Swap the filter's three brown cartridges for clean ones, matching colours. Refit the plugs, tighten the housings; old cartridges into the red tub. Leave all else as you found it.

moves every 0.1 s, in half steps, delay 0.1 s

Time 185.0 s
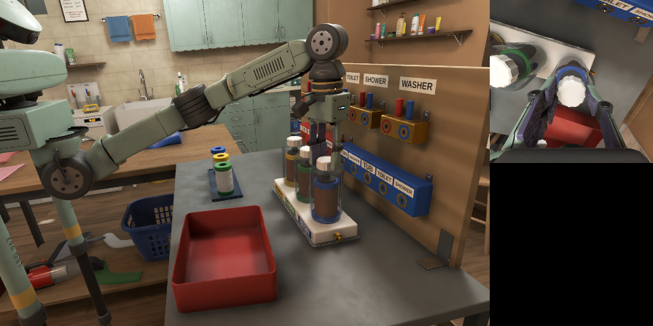C521 R541559406500600500546499411042e464529444

hold
hold
R500500500501464502500
R500500500501426502500
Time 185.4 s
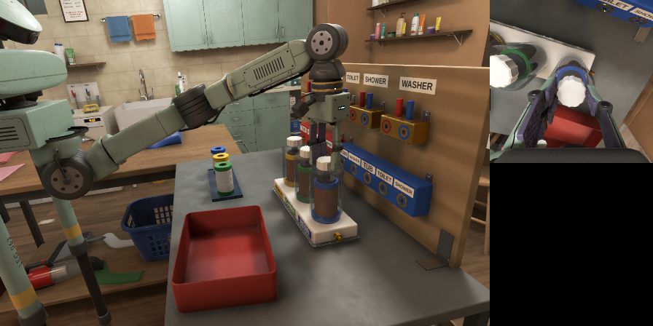C521 R541559406500600500547500412042e464529444

R500500500500400500500
R500500500500390500500
R500500500500384500500
R500500500500382500500
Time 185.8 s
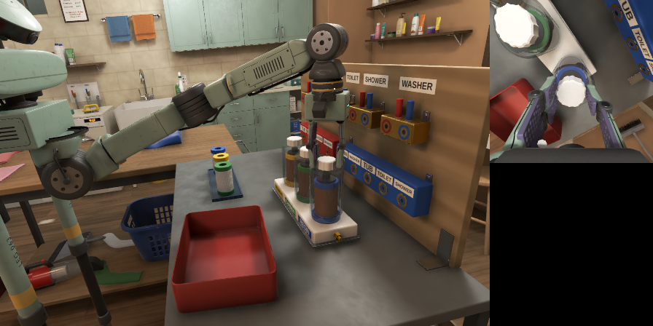C521 R541559406500600500594500465042e464528444

R500500500500384500500
R500500500500386500500
R500500500500384500500
R500500500500382500500
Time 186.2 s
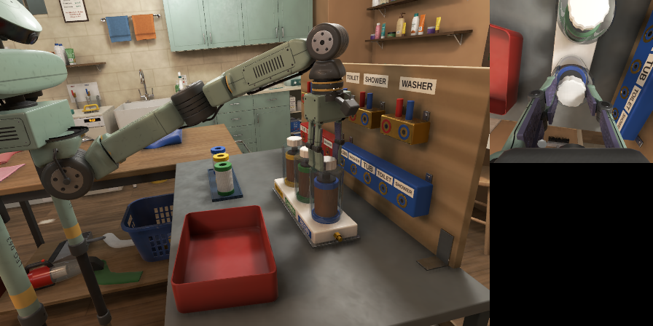C521 R541559406500600500589500545042e464527444

R500500500500384500500
R500500500500382500500
R500500500500384500500
R500500500500382500500
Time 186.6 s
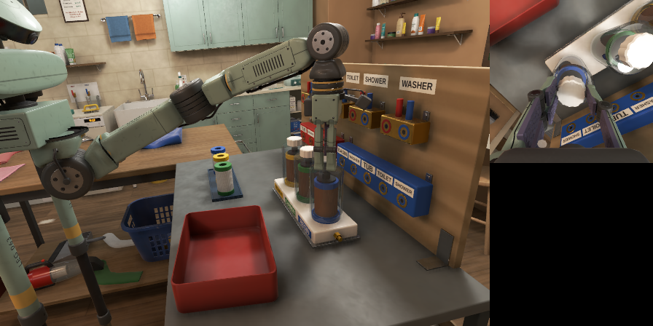C521 R541559406500600500527500596042e463525443

R500500500500384500500
R500500500500384500500
R500500500500386500500
R500500500500384500500
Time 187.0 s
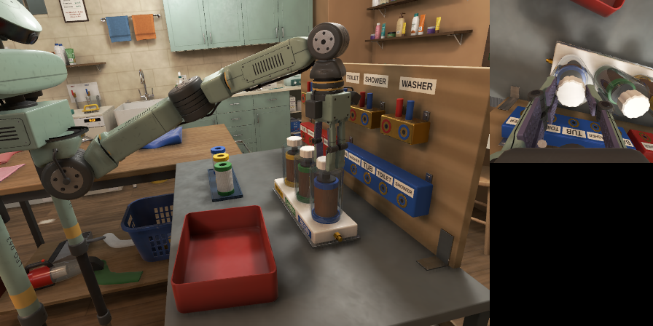C521 R541558406500600500448500585042e463524443

R500500500500382500500
R500500500500382500500
R500500500500384500500
R500500500500386500500
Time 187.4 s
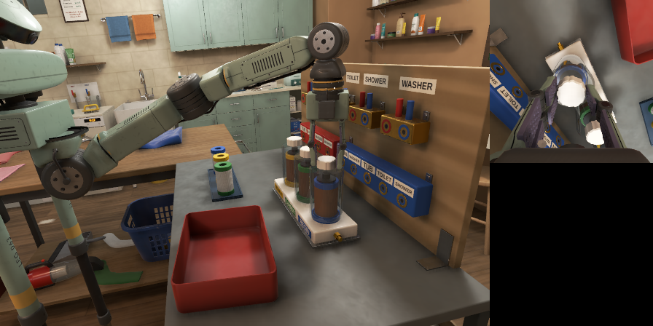C521 R541558406500600500402500519042e462523443

R500500500500402500500
R500500500500424500510
R500500500500456500500
hold
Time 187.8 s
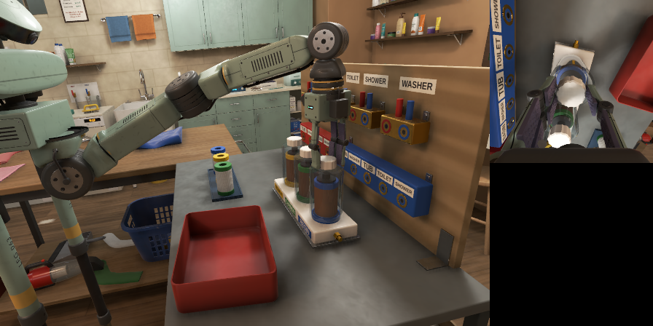C521 R541558406500600500410500457046e461521442

R500500500
R500500500500506500500
R500500500500540500500
R500500500500578500500
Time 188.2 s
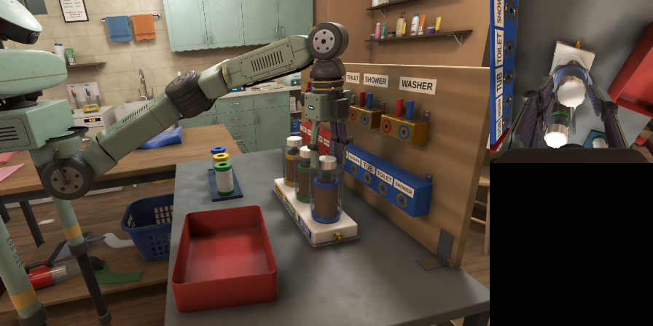C521 R541558406500600500409500458052e461521442

R500500500500606500500
R500500500500616500500
R500500500500624500500
R500500500500626500500
